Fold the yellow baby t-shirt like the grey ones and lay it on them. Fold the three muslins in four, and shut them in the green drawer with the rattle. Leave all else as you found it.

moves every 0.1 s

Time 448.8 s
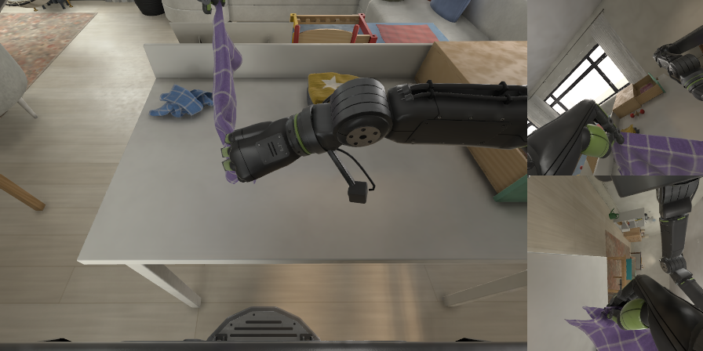C554 R493585321465575555414497449000t515541625i522552626m504549626r487547622l473549609e603546302 L482537365545589509413546482000t510447617i519464619m502441627r488453621l472451610e403539302 E500554

R492492490493514496500 L502514513499500505500
R492493490493514496500 L501515512499500505500
R492493490493514496500 L501515510500501505500
R492494490492513496500 L501515508500501505500
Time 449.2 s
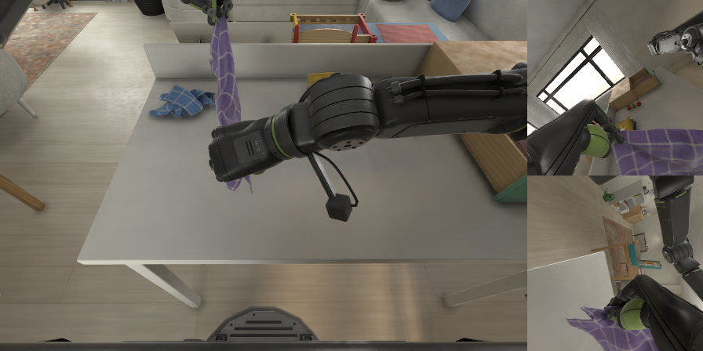C554 R490583318479582553406498466000t515542625i522552626m504549626r487547622l473549609e595542307 L482543370539592508410540482000t510447617i519464619m502441627r488453621l472451610e408539306 E500554

R492495490490511497500 L501518507499500507500e511495507
R492495491488509498500 L502521506498500510500
R493495491487508498500 L502523506498500511500
R493495492487508498500 L502527506498500511500
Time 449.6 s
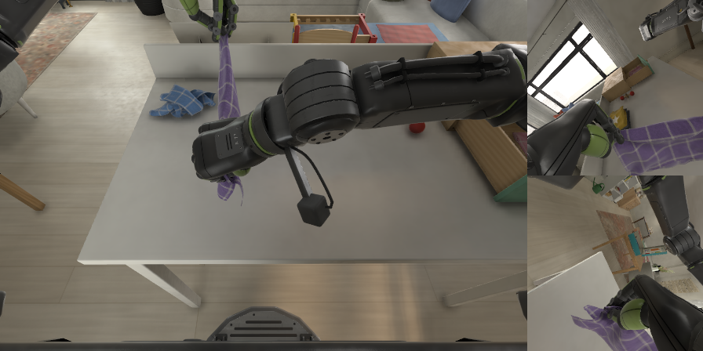C554 R487581314491590542402499481000t515542625i522552626m504549627r487547622l473549609e588538310 L482552373528596506406528482000t510447617i519464619m502441627r488453621l472451610e413538308 E500554

R493495492487508499500 L501531505498500511500
R492496492487508499500m501485491 L500534504498501511500
R492497492487509499500 L500536503499501511500
R492497492488508498500 L501536502499501511500
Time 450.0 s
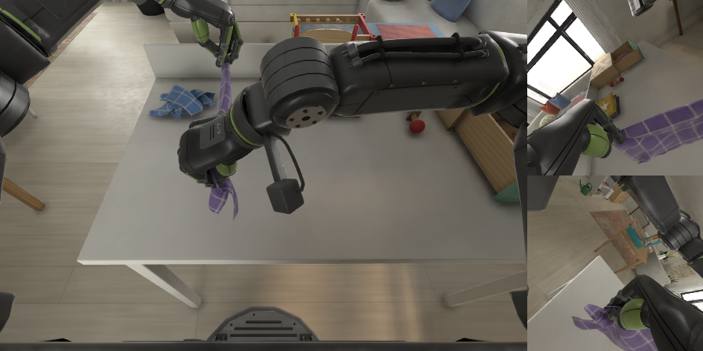C554 R483580310497597524400498494000t515542625i522552626m504549627r487547622l473549609e582537312 L482566376512599502402512482000t510447617i519464619m502441627r488453621l472451610e418541310 E500554

R494497493490506499500e491496502 L501529502499500509500e510504504
R496498494493505499500 L501521500499500506500e508501504
R499498497496503500500 L500510499500500503500
R500499498 L500503499500500501500
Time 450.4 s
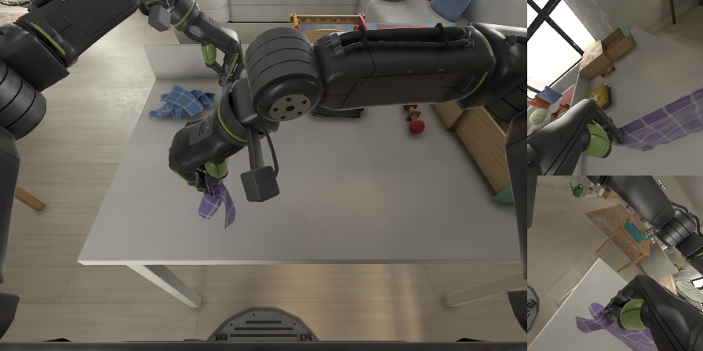C554 R481580307500599511400500503000t515542625i522552626m504549627r487547622l473549609e580536313 L481579377500600500401500483000t510447617i519464619m502441627r488453621l472451610e420542311 E500554

hold
hold
hold
hold
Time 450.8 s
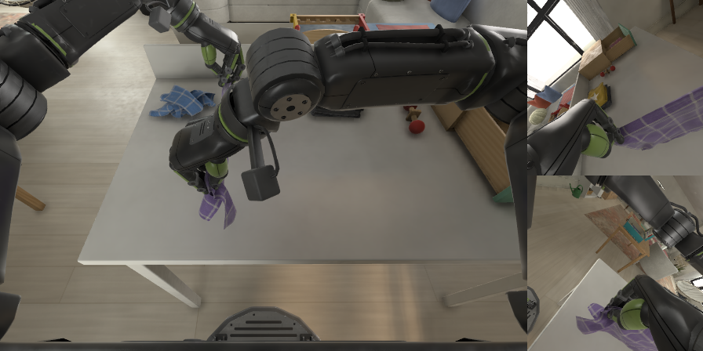C554 R481580307500599510400500503000t515542625i522552626m504549627r487547622l473549609e580536313 L481579377500600500401500483000t510447617i519464619m502441627r488453621l472451610e420542311 E500554

hold
hold
hold
hold
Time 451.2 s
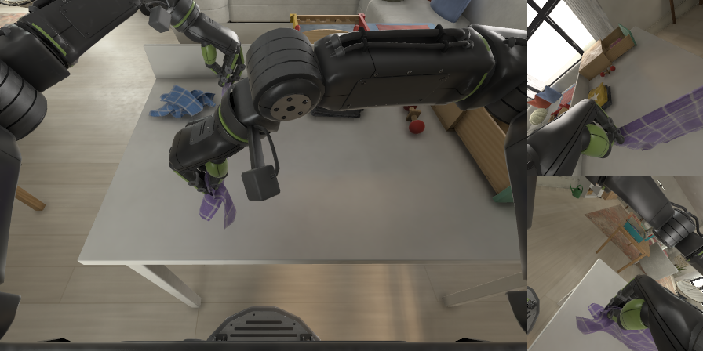C554 R481580307500599510400500503000t515542625i522552626m504549627r487547622l473549609e580536313 L481579377500600500401500483000t510447617i519464619m502441627r488453621l472451610e420542311 E500554

hold
R501504499 L501504498
R501510499500501500500 L502510498500499500500
R503515499 L503515498500497500500
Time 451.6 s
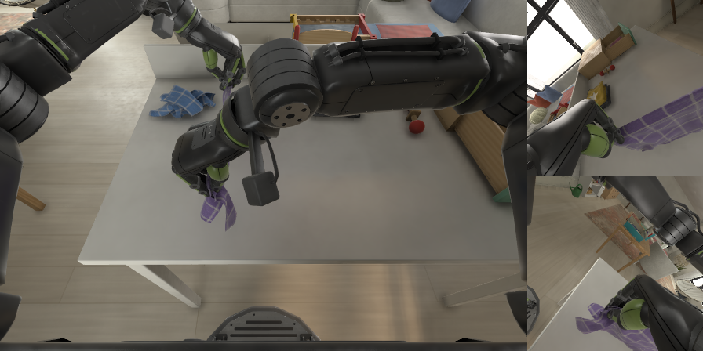C554 R481583307500599510400500504000t515542625i522552626m504549627r487547622l473549609e580538313 L482582377500600500402500482000t510447617i519464619m502441627r488453621l472451610e420544311 E500554

R506517499501502499500 L505518498500497500500
R510516499 L509517498500498500500
R514514499 L513513499
R518511498 L518511499
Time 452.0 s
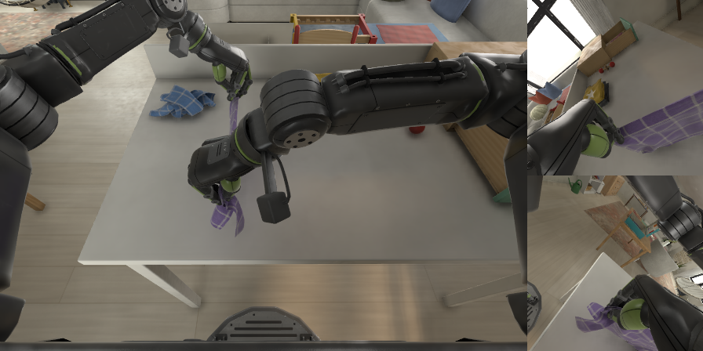C554 R486590307501599511400501505000t515542625i522552626m504549627r487547622l473549609e584542312 L486589377500600500402500479000t510447617i519464619m502441627r488453621l472451610e421547312 E500554

R521510499 L522510498
R522511499 L522510498
R521511499 L521511499
R519511499 L519511499
